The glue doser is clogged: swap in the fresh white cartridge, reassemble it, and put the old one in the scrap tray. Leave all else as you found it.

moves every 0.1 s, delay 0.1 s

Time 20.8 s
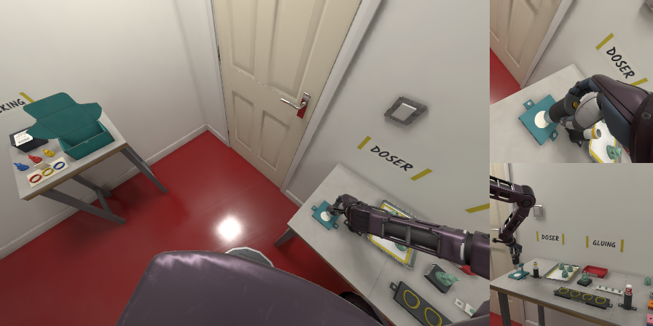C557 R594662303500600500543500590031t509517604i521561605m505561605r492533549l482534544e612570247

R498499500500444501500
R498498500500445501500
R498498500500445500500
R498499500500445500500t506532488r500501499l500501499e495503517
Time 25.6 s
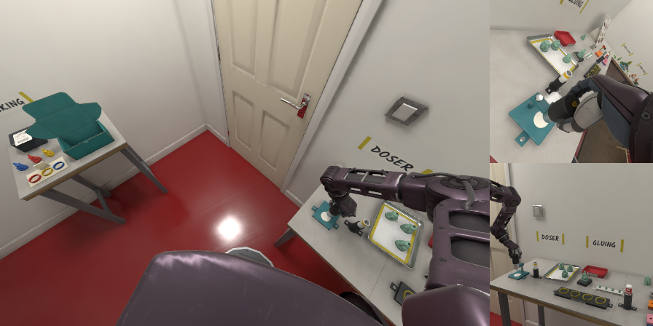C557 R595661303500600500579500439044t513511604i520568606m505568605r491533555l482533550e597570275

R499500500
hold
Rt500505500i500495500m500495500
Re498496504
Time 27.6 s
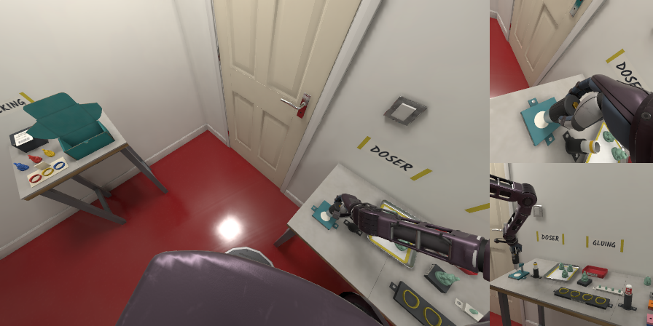C557 R594662303501600500520500598032t513517604i520561605m506562605r492533549l482533545e613568244

R499499501500445500500
R499499501500446500500
R499499501500446501500e494502519
R499498501500445501500m499490497r500501499l500501499e492512519
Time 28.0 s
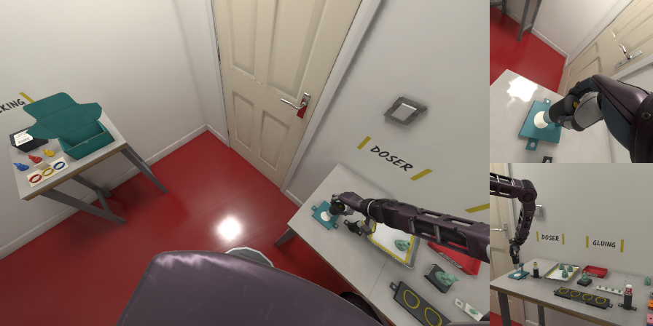C557 R594661303501600500442500582032t514516604i520561605m506561605r492534548l482534544e614564246

R498499500499446500500
R498499500499445499500
R498499501500446500500
R498499501500446500500t499522494r500501500
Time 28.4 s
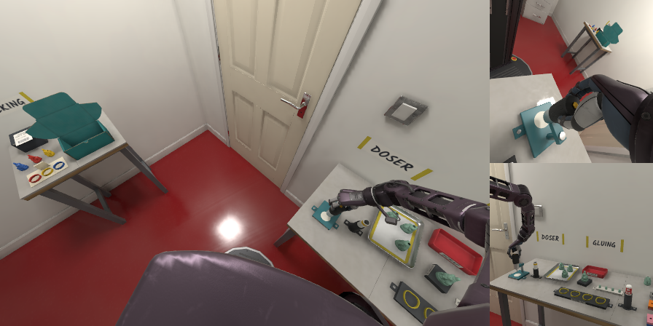C557 R594661303501600500401500513032t514516604i520561606m505561605r492535547l482535543e609568257

R498499501499446500500
R498499501499446500500
R498499501500446500500
R497499501500445500500
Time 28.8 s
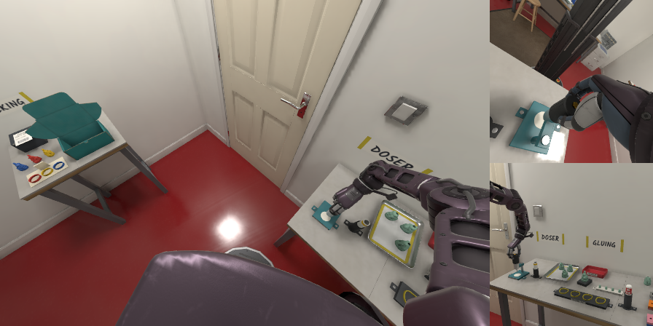C557 R595661303500600500422500437032t513517604i520561606m505562605r492536547l482535543e598573272

R497499501500449499500
R497499501500468499500
R497499500500488500500
hold
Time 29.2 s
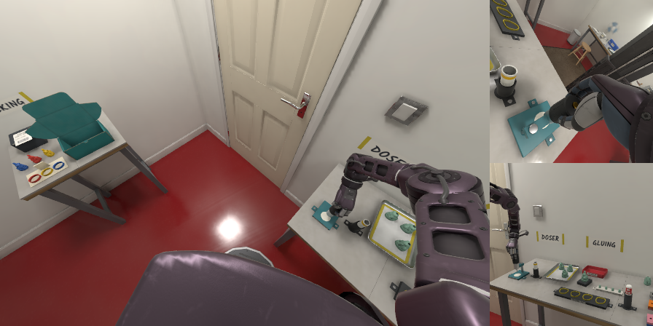C557 R595661303500600499470499405032t513517604i520561606m505562605r492536547l482535543e592572279

hold
Rt500517496i499492498m500492497
R497499500501502500500t500506499i500497499m500497499
R497499500501509500500t500499500i500501500m500501500
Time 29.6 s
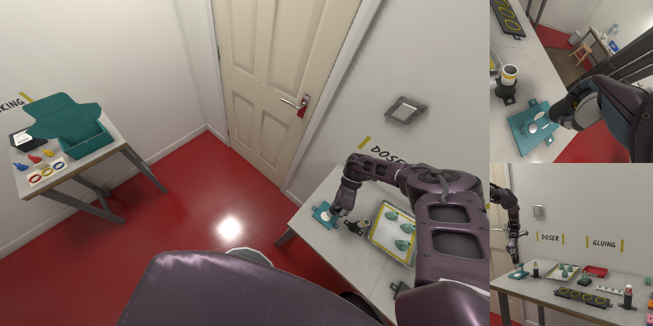C557 R594661303500600500470500405032t513516604i521561606m505562605r492536547l482535543e592572279

R498499500500519500500t500497500i500503500m500503500
R498499500500535500500t500495500i500505500m500505500
R498500500500548500500t500495500i499506500m500505500r500500503l500500502
R499500499500554500500t500497500m500503500r500499503l500499503e520498476
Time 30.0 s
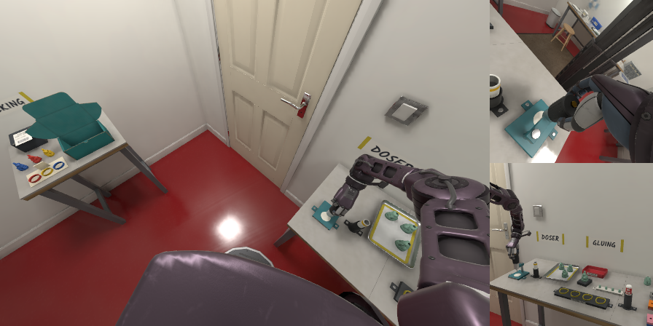C557 R594661303500600500436500423041t513512604i521566606m505566605r492536547l482535543e594573276

R500499498500555500500i499501500r500498506l501498505
R499499499500555500500m500499500r500500503
R499500499500555500500r500500503l500500502
R499499499501555500500l500500501
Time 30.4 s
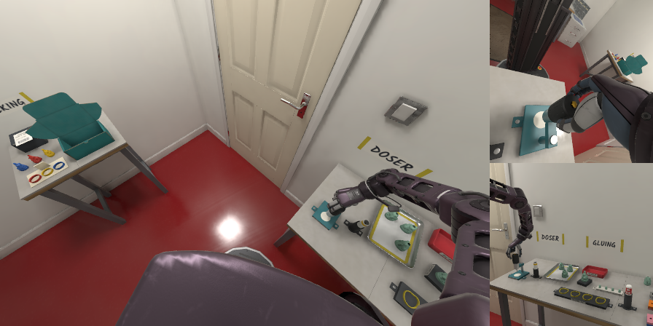C557 R594661303500600499400500494045t513510604i520568606m505568605r492535552l482533548e603572265

R498499499501556500500t500501500r500499503l500500501
R498499499501556500500r500500502l500500501
R498499499500555500500r500500501l500500501
R498499499500556500500
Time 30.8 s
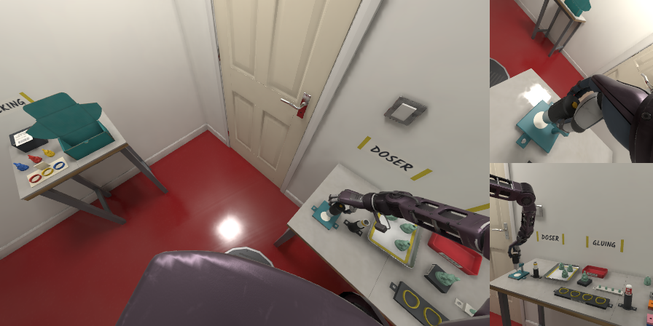C557 R594661303500600499428500569044t513511604i520568606m505567605r492534555l482533549e612567249

R498499500501555500500
R499499500501555500500e502502490
R500500500500555499500e499516490
R500500498499555499500
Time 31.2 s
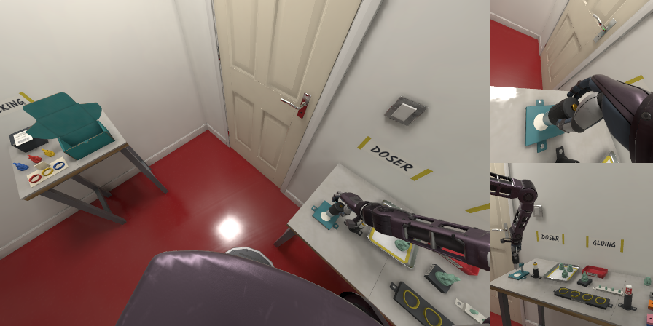C557 R594661303499600500502500600044t513511604i520568606m505567605r492534555l482533549e614564244

R500500499500555499500
R499500500500555499500e489518521
R498500501500555499500e486515530
R499500502500554499500
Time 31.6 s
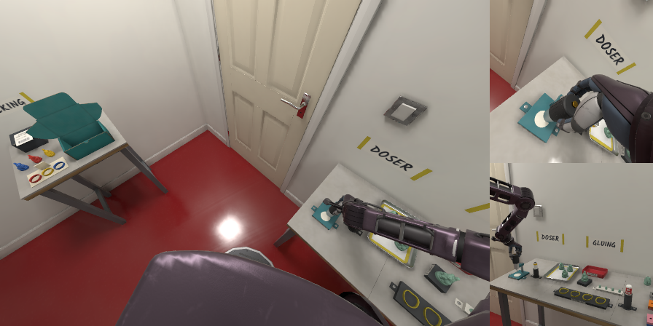C557 R594661303499600500575501566044t513511604i520568606m505567605r492534555l482533549e611572247

R498501501499555500500e481502543
R499500501499556500500e477484556
R501497503500555498500e474480554
R500497503500555498500e476488539
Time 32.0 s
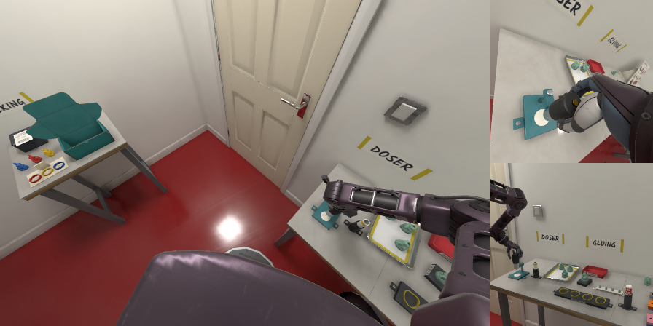C557 R594661302498600500599501490044t513511604i520568606m505567605r492534555l482533549e603573265

R500498502500551499500e481495526
R499499501500533499500
R499499501500512500500
R499499500500502500500
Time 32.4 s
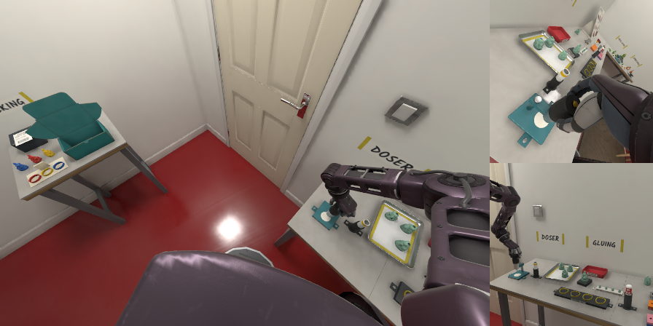C557 R594661303500600500576500436044t513511604i520568606m505567605r492534555l482533549e596570276

hold
Rt500505500i500495500m500495500
R499500500500499500500e499497502
R499500500500498500500t500505500i500495500m500495500e498495504
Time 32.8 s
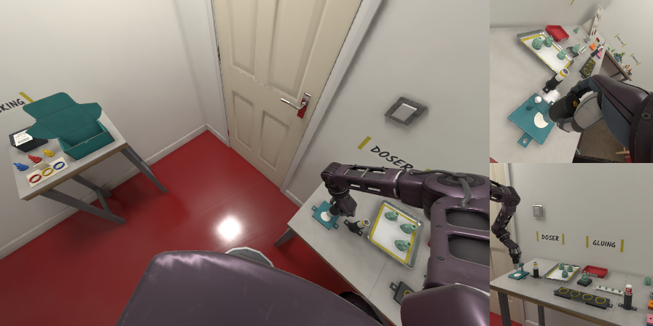C557 R594661303500600500576500435039t513513604i520565606m505565605r492534555l482533549e596570276

R499499500500497500500t500504500m500499500
R499499500500496500500m500498499
R499499500500489500500t500511498i500493499m500494498r500500498l501500499
R499499500500479500500t501518496i499489498m500490497l501500498
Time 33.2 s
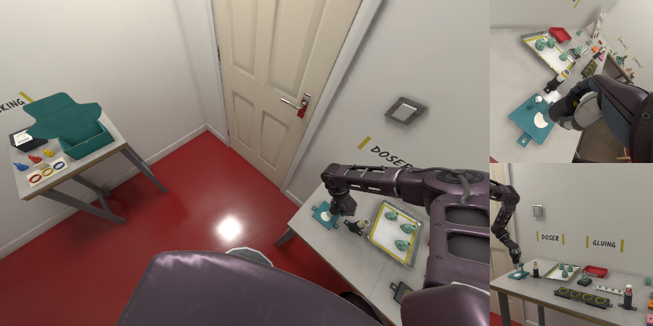C557 R594661303500600500580500440035t513516605i520564606m505563605r492534555l482533549e595568277

R499499500500464500500t501520495m500490497r500500498
R499499500500452500500t501521495i499487497m500488497r500500498l500500498e514494486
R499499499500447500500r500500498l500500498e522502471
R499499500501445500500m500489497r500500498e527508458
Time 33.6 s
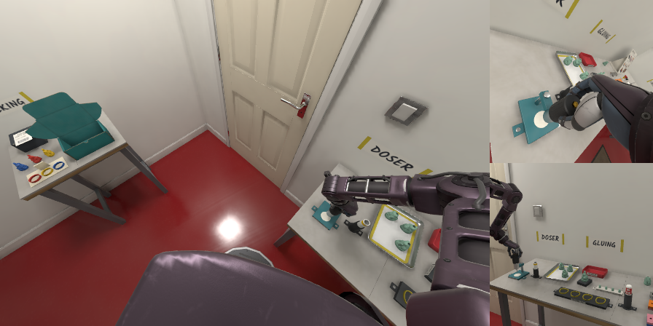C557 R595661303500600499600500494033t513517604i520562605m505562605r492534552l482533547e599566274

R498499500501446500500r500500498l500501498e527509450
R498499500501445500500e524509446
R498499501501445500500t502521494i498489498r499500498l500501498e520504447
R498499501501446500500
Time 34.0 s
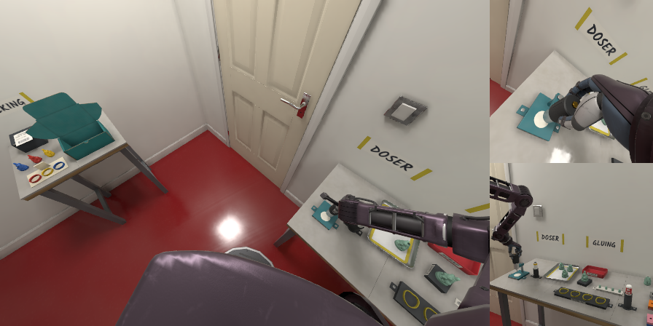C557 R594661303500600499573500568032t512517605i520562605m505562605r492534550l482534545e609570255

R499499501500444500500r500501498l500501498e511491468
R499499501500444500500
R499499501501445501500
R498499501500446501500
